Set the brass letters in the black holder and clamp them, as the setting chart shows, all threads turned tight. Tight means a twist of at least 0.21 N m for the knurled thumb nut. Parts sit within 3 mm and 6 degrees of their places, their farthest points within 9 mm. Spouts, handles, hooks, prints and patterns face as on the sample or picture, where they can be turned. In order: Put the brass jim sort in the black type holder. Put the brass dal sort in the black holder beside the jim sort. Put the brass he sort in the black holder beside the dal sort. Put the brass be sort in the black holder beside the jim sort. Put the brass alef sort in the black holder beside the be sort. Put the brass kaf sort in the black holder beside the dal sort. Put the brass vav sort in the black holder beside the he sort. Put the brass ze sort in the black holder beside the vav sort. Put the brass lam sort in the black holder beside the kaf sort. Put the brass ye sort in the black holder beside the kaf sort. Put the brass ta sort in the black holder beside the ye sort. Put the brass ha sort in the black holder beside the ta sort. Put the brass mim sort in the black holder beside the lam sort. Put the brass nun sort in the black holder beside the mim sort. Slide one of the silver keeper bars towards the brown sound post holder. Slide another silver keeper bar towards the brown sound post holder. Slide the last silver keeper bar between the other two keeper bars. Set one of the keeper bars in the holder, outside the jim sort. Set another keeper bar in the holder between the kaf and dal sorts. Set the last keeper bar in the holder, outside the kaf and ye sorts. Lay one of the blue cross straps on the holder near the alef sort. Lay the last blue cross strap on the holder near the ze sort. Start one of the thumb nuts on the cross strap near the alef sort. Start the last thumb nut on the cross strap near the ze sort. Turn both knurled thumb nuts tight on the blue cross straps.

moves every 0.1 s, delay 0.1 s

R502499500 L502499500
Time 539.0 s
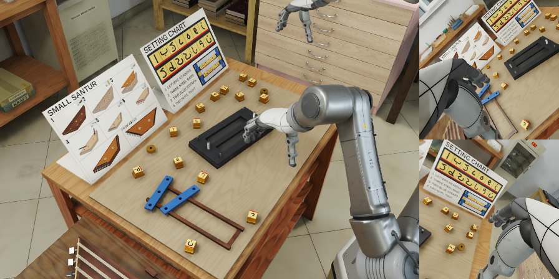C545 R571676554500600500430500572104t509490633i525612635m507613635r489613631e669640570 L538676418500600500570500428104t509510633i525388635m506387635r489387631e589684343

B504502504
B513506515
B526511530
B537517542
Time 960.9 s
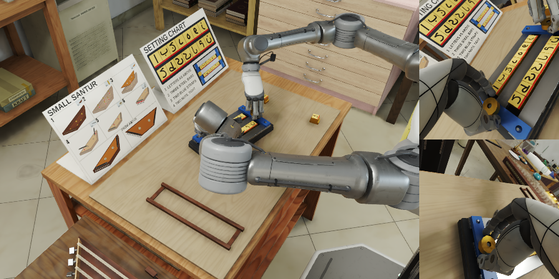C545 R541741529499600500533500406035t514525634i526576635m507576635r489543571e617678559 L498741489504600502550500413034t514475634i526424635m507424635r489456571e508659381

R500498499501462499500t501504500i500496500m500496500 L500497500501463501500t501496500i500504500m500504500
R501498499500475500500m500496500 L502498500501477501500i500504500
Rt500503500i500496500m500496500 L503500500500490501500t500501500i500504500m500504500
R502500500501498499500t500498500i500496500m500499500 Li500504500m500504500
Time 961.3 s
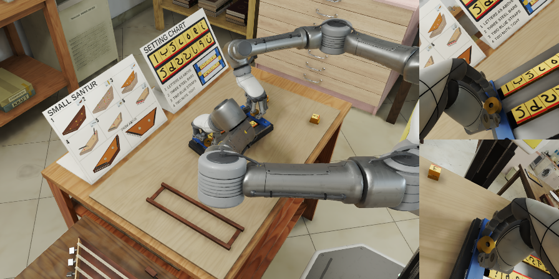C545 R541741529500600499560499420028t515528634i526572635m507572635r489543571e608678552 L498740489503600504572501431028t515473634i526428635m507428635r489456571e507664383

Ri500496500m500501500 Lt500501500i500499500m500499500
R501499500t500505499i500499499m500497499 Lt501490498i499504499m500504498r500500499
R501499500t501516497i499494498m499492498r500500497 Lt502480495i498508497m499508496r500500497
Rt502519496i498492498m499491497 L501499500t502474492i498512496m499512495
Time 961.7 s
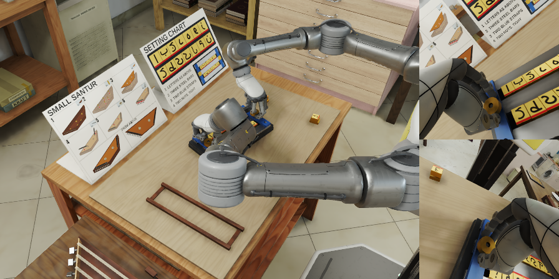C545 R541741529501600500560500420026t515529634i526570635m507571635r489543571e607678552 L498740489502600504572501431026t515471634i525430635m507429635r489456570e507664383

Rt501517496r500500497 Lt502476493m499511496r500500497
R501499500500503501500t501517496i499491498m500491497r500500497 L501499500500503500500t502477493r500500497
R501499499500513501500t501517495r500500497 L501499500500513500500t502477493i499511497r500500497
R502499500500526500500t501516495r500500497e515501513 L501499500500525500500t502477493r500500497
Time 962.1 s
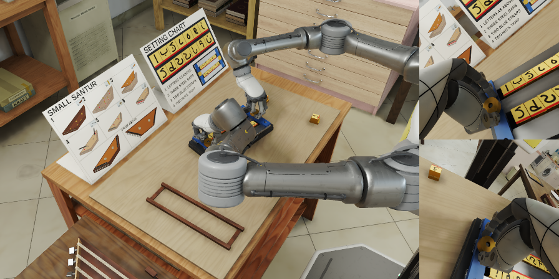C545 R541741529500600500553500415024t515530634i526570635m507571635r489543566e609678554 L498741489503600504566501425024t515470634i525430635m506429634r489456566e507664382

R502500500500539500500t501517495r500501497 L501500500500537500500t501477493r500499497
R502500500500546500500t501518495i498491497m500491497r500501497e536498526 L502500500500543500500t501477493r500499497e503465511
R502499500499539501500t501521494i498490497m500490496r500501497 L502500500500537500500t501477493r500499497
R502499500499530501500t501523492i498489496m499488495 L500499500500527500500t501477493
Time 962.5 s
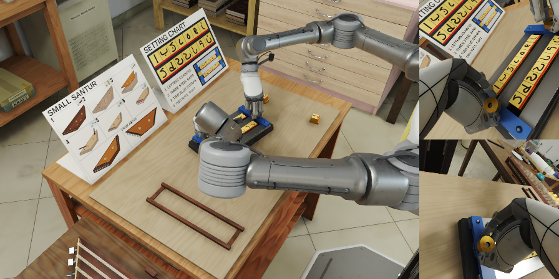C545 R541741529501600501497501400024t515530634i526569635m507570635r489544562e623677563 L498741489504600501516500401024t515470634i526430635m506429634r489455562e508651385

R501499500499525501500t501524492i498488496r500501498 L499499500500523500500t501477493r500499498e501495516
R501499500500524501500t501524492 L500499500500522501500t501477493e495526501
R501499500500529500500t501524492r500502499 L501500500500527500500t501476492r500498499e493546497
R501500500500538500500t501524492 L501500500499536500500t501476492
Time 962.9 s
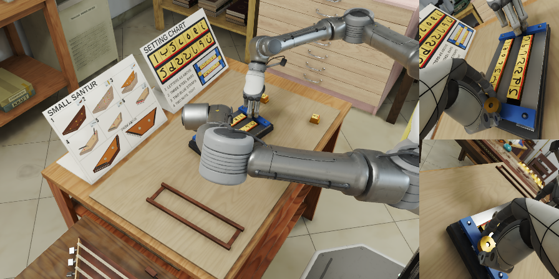C545 R541741529501600500452501413023t515530634i526570635m506570635r489546560e632675568 L498741489504600500474501403024t515470634i526430635m506430634r489454560e508656386

R501500501501544501500t501524492e526480511 L502499500500542499500t501476492
R502500501500544501500t501524492 L502499500500542499500t501476493
R502500499500542501500t501523492e520513506 L502499500500541499500t500476493e501519523
R502500499500544501500t501523492e517544503 L501500500499543500500t500477492
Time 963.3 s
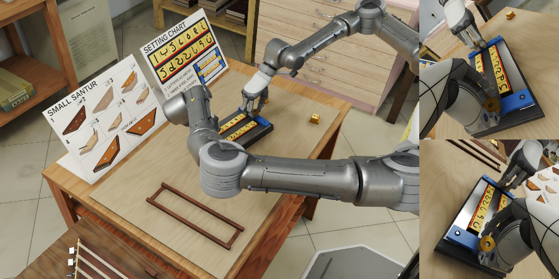C545 R541741529502600500409502459023t515531634i526570635m506570635r489547560e642671572 L498741489503600499423502436024t515470634i526430635m506430634r489453560e508669396

R502499499500550501500t501524492 L501500501498548500500t500477492
R501500500500554501500t500523492 L502500500498551500500t500477492i498512496
R501500499501554501500t500523492 L502500499499552500500t500477492e525507569
R500499499501554501500t500523492 L502500499499552501500t500477492
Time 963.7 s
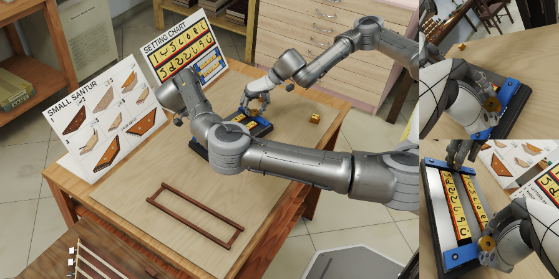C545 R541741529501600499404501526023t515531634i526570635m506570635r489547560e642688570 L498741489502600497400502497023t515470634i526430635m506430634r489453560e514673421

R500499499501554500500t500523492e460518480 L502500499498551501500t500478493e531503557
R501499499502541500500t500523492 L502499499498538501500t500478493
R501499500502519500500t500523492 L502499499498518501500t499478493e513509520
R501499500501505499500t500523492e493498497 Lt499478493i497514496e506514508
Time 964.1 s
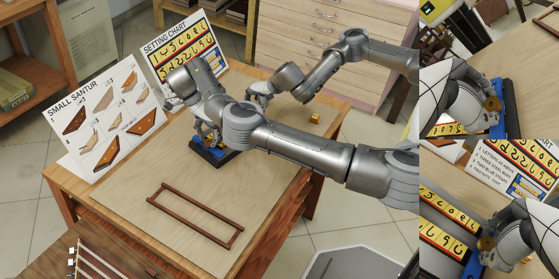C545 R541741529499600499433500574023t515531634i526570635m506570635r489547560e630694564 L498741490500600497412501548023t515469633i527429635m506430634r489453560e522675435

R501499500501506499500t500513497i498493498m500494498 L502499498499506501500t499488497i498508498m500506498
R501499500500517499500t500501500i500499500m500499500 L502500498499516501500t500499500i500501500m500501500e509498513
R501499500500521500500t500499500i500501500m500501500 L502500498499519501500t500501500i500499500m500499500
R501499500501512500500 L502499498499511501500
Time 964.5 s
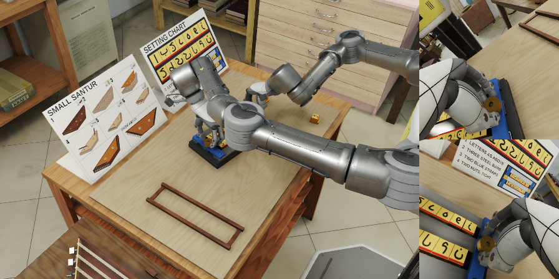C545 R541741529499600499451500587027t515528634i527571635m506571635r489547560e625695561 L498741490498600497424501565027t515471634i527427635m506428635r489453560e523675437

R501499499501498499500i500501500m500501500 L502499498499498501500i500499500m500499500e504497508
R501499499500484499500t500500499i500501500m500502500 L501499498499484500500t500501500m500499500e503497504
R501499500500470500500t500498500i500504500m500504500 L501499498500471500500t500502500i500497500m500497500
R501499500500458501500t500497500e532486519 L501499497500459500500t500503500
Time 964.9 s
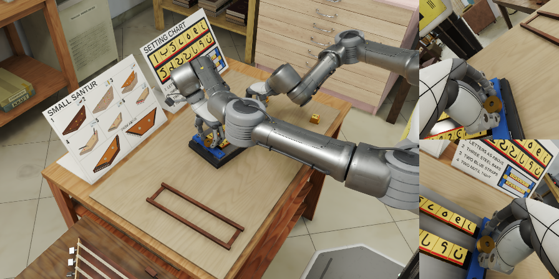C545 R541741529501600500432501574030t515527633i527573635m506573635r489547560e630693564 L498741490499600496411501546029t515472634i527426635m506427635r489453560e522673436

R501499499500451501500i500502500 L500499497500452500500t500502500m500499500e481497464
R501499498499449500500t500499500r500498504 L500499496500449500500m500499500r500502504
R501498499499448500500i499500500r500499505 L500498497501448500500m501499500r500503507
R501498499499448501500i499501500m501501500r500499506 L501499497501448499500t500501500i499500500r500503507
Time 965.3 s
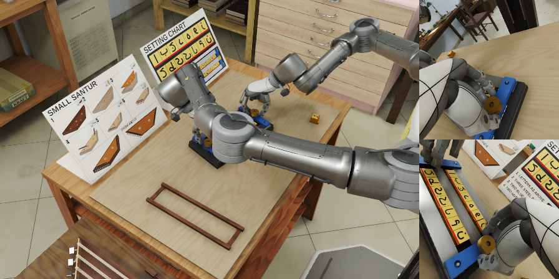C545 R541742529502600501400502509034t514525634i526575635m506575635r489545564e643684571 L498741490501600495403500474033t515474634i527424635m506425635r489455564e512671415

R501498500499450501500r500499506 L501498498501450499500r500501506
R500498500499454501500r500499505 L501498497502455499500r500500504
R500497501499458501500r500499504e483472497 L501498498502458500500m500499501r500500503e494483459
R500497501499460500500r500499502e479484494 L501499498501459500500
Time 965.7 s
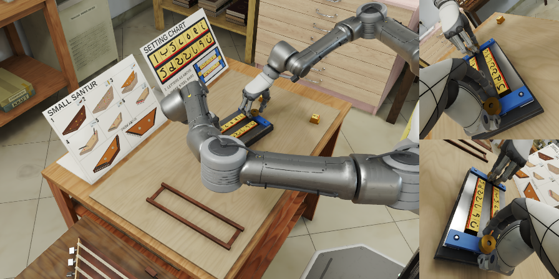C545 R541742529501600501418501443034t514525634i526576635m507576635r489544570e642671572 L498741489504600497442500418034t514474634i526424635m507424635r489456570e507666393

R500497500499459500500e474500491 L501499499501459501500
R500498498498461500500 L501499499501462501500
R500497498498468500500 L502498499501469500500e505463502
R501498498499474500500 L503498499501474500500e505470505
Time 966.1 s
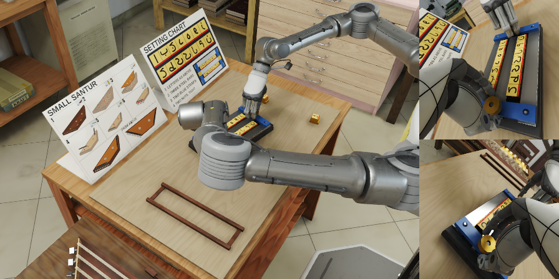C545 R541741529500600500460500409035t514525634i526576635m507576635r489543571e632673568 L497741489505600499494500400035t514475634i526424635m507424636r489456571e509650388

R501499499500476500500 L504499499501477500500e500498494
R500499499500474500500 L505500499501475500500e494533481
R499499498501464500500 L502501498500464501500e493549479
R500499498501454500500 L500500498501454501500
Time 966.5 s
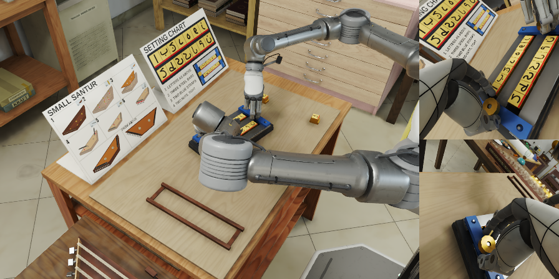C545 R541741529499600500502500400035t514525634i526576635m507576635r489543571e622675563 L499741489505600501535499406035t514475634i526424635m507424636r489456571e507658382

R501500499501449499500 L500498500501449501500e498533510
R501499500501451499500i500498500m500499500e456501466 L501498501501451501500t500499501i500502500m500503500
R501498500501459499500t501503500i500496500m500496500 L502498501500459502500t501496501i500505500m500506500
R501498499501470499500i500496500 L503498500499470502500e500506527
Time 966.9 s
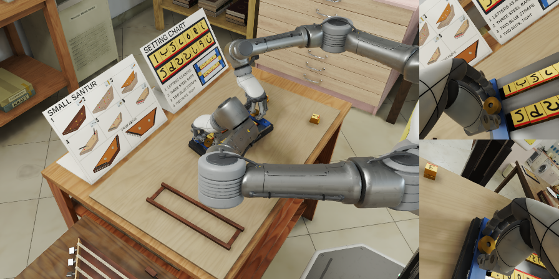C545 R541741529500600499566500425032t515526634i526574635m507575635r489543571e606676551 L498741489502600505587501451031t515474634i526426635m507426636r489456571e507668388

R501499499501484500500t500503500i500496500m500496500 L503499500499484501500t501494500i500505500m500506500
R501499500501495500500t500498500i500496500m500496500 Lt500499499i500505500m500501499
Rt500498500i500499500m500501500 L501498500t500497499i500501500m500502499
Rt500508499i499496499m500496499r500500499 Lt501487496i499505498m500507497r500500499
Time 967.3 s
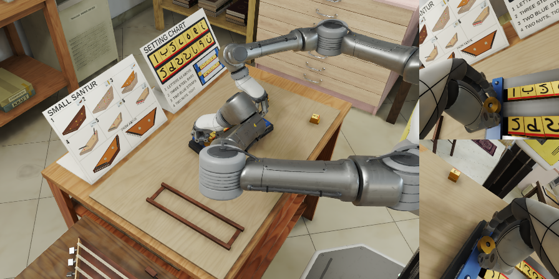C545 R541741529500600500576500435029t515526634i526571636m507571635r489543571e603677549 L498741489501600505593501464027t515472634i526429636m507428636r489456571e507668391

R501499500t502519496i499492498m500492497r500500497 Lt502478494i498509497m500511496r500500497
Rt502525493i498488496m499489496r500500497 Lt502481495i499508498m500510497
R502499500500503500500t502527491i498486496m499487495r500500497 L501498500500502500500t502477493i499510497m499511496r500500497
R502499500500513500500t502526491r500500497 L501498500500513500500t503470490i498514496m499515494r500500497
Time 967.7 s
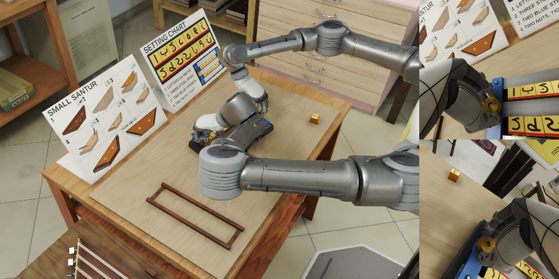C545 R541741529500600500575500433024t515530634i525570635m506570635r489543568e603677549 L498741489501600504593501463024t515470634i526430635m507430636r489456568e507668391

R502498500500524500500t502527490i498486495r500500497e510500510 L501498500500524500500t503469488i498514495r500500497
R502498500500529501500t503531487i498484494m500486493r500500497 L501498500500529500500t504466487i497515495m499516493r500500497
R502499500500531501500t503533487i498483494m500484493r500501497 L501498500501530500500t504462484i497517494m499519492r500499497
R502498500500532500500t504537484i497481493m499482492r500501497e522500517 L501498500501531500500t505458481i497519493m499520490r500499497e501490487
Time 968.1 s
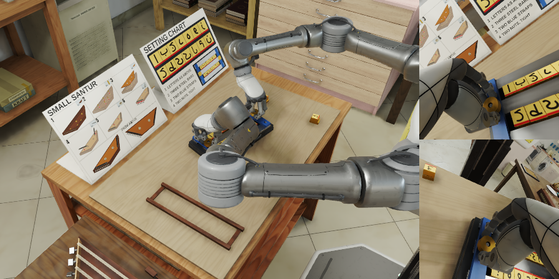C545 R541741529500600501537500407023t515531633i526570635m507570634r489544563e611677555 L498741489503600503567501426022t515469634i525431635m505431635r489456563e507666383

R502498500499532500500t504539482i497480492m499482491r500501497 L501498500501531500500t505457479i497521492m500521490r500499497
R502498500499531501500t504539482r500501498 L501498500500531500500t505457479r500499498
R502498500500531501500t504538482e525497516 L501498500500531500500t505457480
R502498500500530501500t504538483r500502499 L501499500500530499500t505457480r500498499
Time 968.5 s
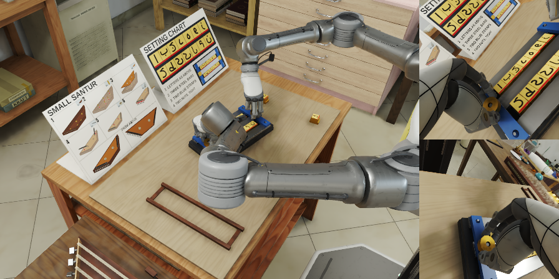C545 R541741529501600501497501400022t515531633i526569635m506570634r489545561e622675563 L498741489504600502532500405022t515469634i525431635m506431635r489455561e507658381

R502498500499529501500t504538483 L501499500500528499500t505457480
R502498500499528501500t504538483e521492511 L500498500500526501500t505457479
R502498499500526501500t504538483 L501498501500524501500t505457480e498511510
R501498499500526500500t503538483 L501498500500525500500t505457480
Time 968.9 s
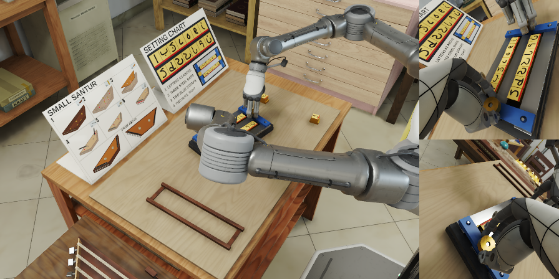C545 R541741529500600500457500410022t515531633i526569635m506570634r489547560e632671568 L498741489504600500493501400022t515469634i525431635m506431635r489453560e508652386

R500499499500494500500t503538483 L501499499500494500500t505457479
Rt503538482 Lt504457479
Rt503538482m500482492 Lt504457480
Rt503538482 L501499499t504457480
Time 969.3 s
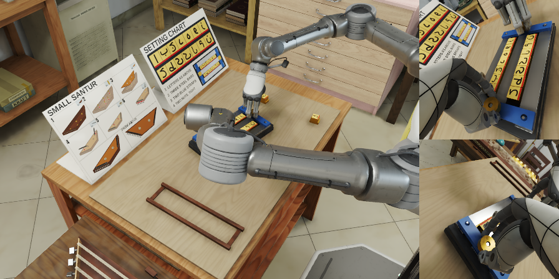C545 R541741529500600500462500408022t515531633i526569635m506570634r489547560e631672568 L498741489504600501498501400022t515469634i526431635m506431635r489453560e509650387

Rt503538482 Lt504457480
Rt503538482 Lt504457480
R501499499500499500500t502526490i497487496m499488495 Lt502470489i498514495m500514494
R501498500500497500500t500506498i499497499m500497499 L502499499500497500500t500493498i500503499m500503499
R502498500500496500500t500499500i500501500m500501500 L502499499500496500500t500501500i500499500m500499500
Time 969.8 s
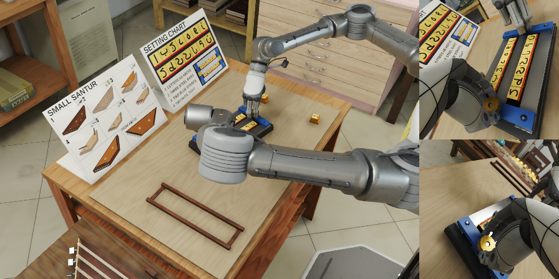C545 R541741529500600500463500407023t515531633i526570635m507570634r489547560e631672567 L498741489504600501498501400023t515469634i526431635m506430635r489453560e509649386

R502498500500496500500 L502499499500496500500
R501498500500496500500i500500499 L502499499500496501500i499499500
R501498500500496500500t500500499m500500499 L502499499500495501500t500500499m500500499
R501499500500494500500t500497500i500503500m500503500 L502500499500494500500t500503500i500497500m500497500e500502502
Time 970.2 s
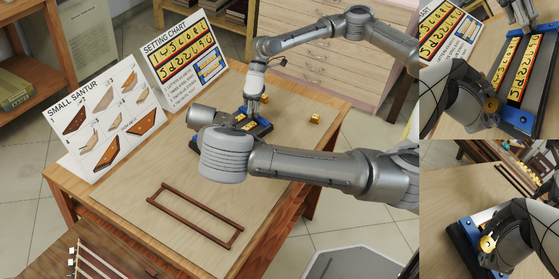C545 R541741529500600500469500405027t515529633i527572635m507572635r489547560e629673567 L498741489503600501504501400027t515472634i526428635m506428636r489453560e509649386

R502499499500492500500t499494500i500506501m500506500r500498504 L502500499500492500500t499507500i500493500m500493500r500502504
R501499499500491500500t500499501i499503501m499502501r500497511 L502499500500491500500t501492498i499504499m500504498r500504510
R501499499500491500500t500503501m499501500 L502499500500491500500t502477494i499513497m500513496r500503507
R501499499500492500500t500504501i499500500m500501500 L501500499500492500500t500499500i500501500m501500500r500501504e499507499
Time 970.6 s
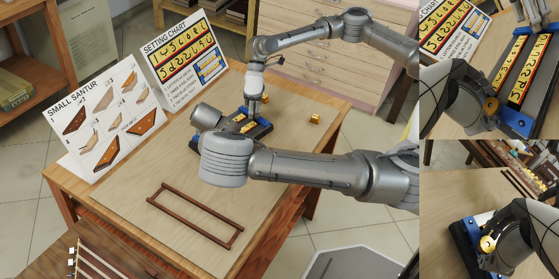C545 R541741529500600500480500402035t514525634i526577635m507576635r489544568e627674565 L498741489503600501516501401028t515472633i525427635m506427635r489456567e508652384

Rt501504500m500501500 Lt500496500i500501500m500501500r500500503
Rt501504500 Lt502479494i498508498m500509497r500500501
Rt501510498i499495499m500495499r500500499 Lt504463485i498518494m499518492r500499497
Rt502526491i499486497m500487496r500500497 Lt505459481i497520493m499520491r500500497
